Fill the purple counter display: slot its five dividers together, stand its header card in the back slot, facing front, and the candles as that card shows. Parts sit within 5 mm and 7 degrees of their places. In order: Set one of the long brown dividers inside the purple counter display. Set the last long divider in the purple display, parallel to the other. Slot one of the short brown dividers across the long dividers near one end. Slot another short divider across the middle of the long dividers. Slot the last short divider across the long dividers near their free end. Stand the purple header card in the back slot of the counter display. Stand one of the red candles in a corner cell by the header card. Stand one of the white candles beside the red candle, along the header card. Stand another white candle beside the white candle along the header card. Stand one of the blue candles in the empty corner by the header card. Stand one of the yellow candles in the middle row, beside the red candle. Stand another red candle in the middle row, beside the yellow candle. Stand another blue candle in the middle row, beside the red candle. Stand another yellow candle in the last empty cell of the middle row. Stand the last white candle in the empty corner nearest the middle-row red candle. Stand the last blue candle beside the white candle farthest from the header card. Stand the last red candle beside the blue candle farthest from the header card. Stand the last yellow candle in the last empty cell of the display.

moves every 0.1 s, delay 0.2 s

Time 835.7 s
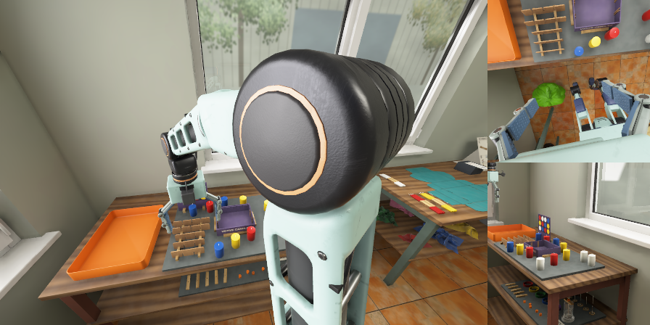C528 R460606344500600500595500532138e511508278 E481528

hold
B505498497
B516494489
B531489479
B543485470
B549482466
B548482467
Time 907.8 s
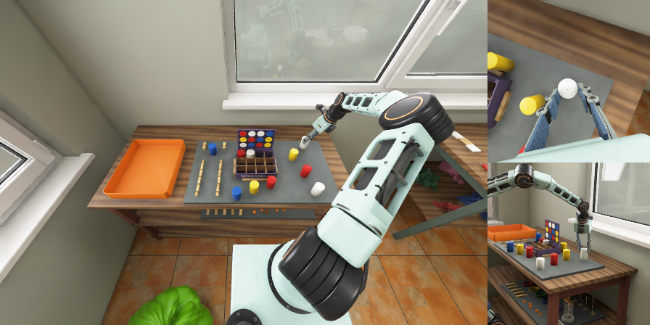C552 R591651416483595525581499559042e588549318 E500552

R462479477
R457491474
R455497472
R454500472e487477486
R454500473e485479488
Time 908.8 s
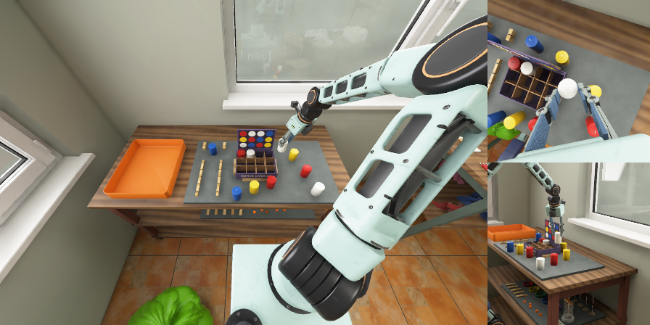C552 R546638392483595526581499559042e568519304 E500552

R457502511
R471507511
R484512507
R494515504
R498516501
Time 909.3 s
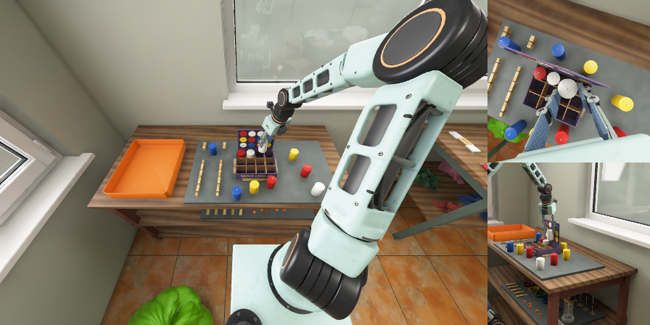C552 R525640395483595525581499559042e559520312 E500552

R500511500
hold
hold
hold
hold
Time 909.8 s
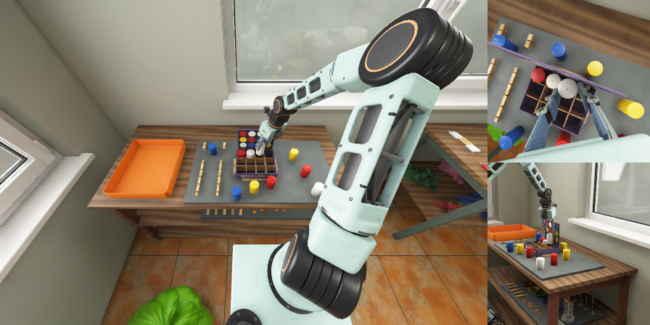C552 R524646395482595525581499559042e558522315 E500552

R501504499
R501508499
R501512499
R500514500
R500519500
R500524500
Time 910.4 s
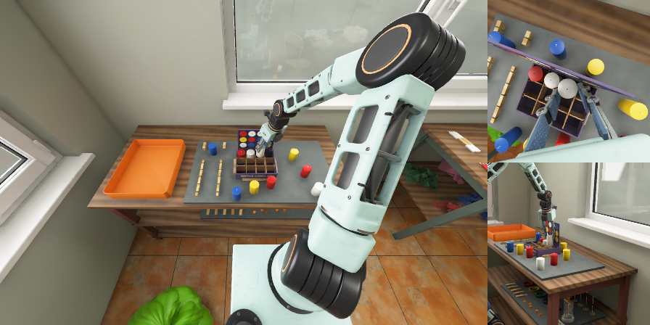C552 R524651395482595525581499559042e558524317 E500552

R500521500
R501516500
R500508499
hold
hold
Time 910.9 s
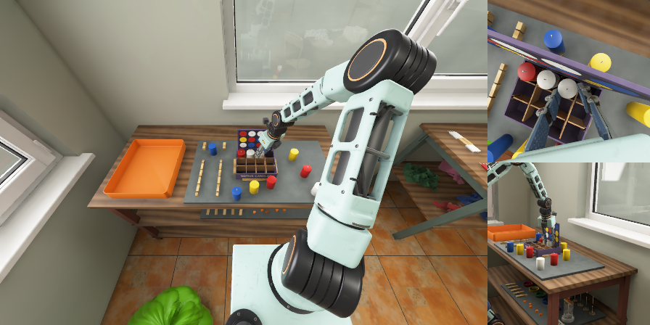C552 R524660395482595526581499559042e558529322 E500552

R500502500499500500510
R500502500499500500507
R500500500500500500500
R500499500
R500496500
